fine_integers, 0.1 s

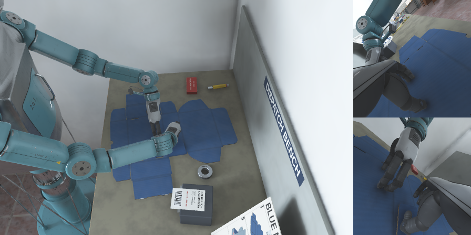R 590 -42 18, 13 22 -97, 48 84 25, 26, tips 16 18 106, 16 75 107, 6 43 74. L 512 31 17, 1 0 -100, -9 100 0, 62, tips 16 -8 124, 21 -84 125, 4 -85 125. Base. Camera 514 -794 1046, 8 64 -76, 99 -16 -3
59008,-4197,1764,7803,29477,3735,2575,1609,1846,10647,1639,7522,10702,606,4320,7443,51225,3091,1717,-1421,31324,-57,6183,1611,-795,12445,2127,-8447,12539,406,-8508,12497,0,0,0

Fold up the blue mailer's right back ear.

59119,-4166,1678,7811,29484,3741,2572,1658,1798,10701,1640,7536,10707,607,4320,7452,51094,3273,910,-1420,31360,-34,6272,1509,-811,12454,2132,-8509,12558,406,-8584,12516,-6,22,1
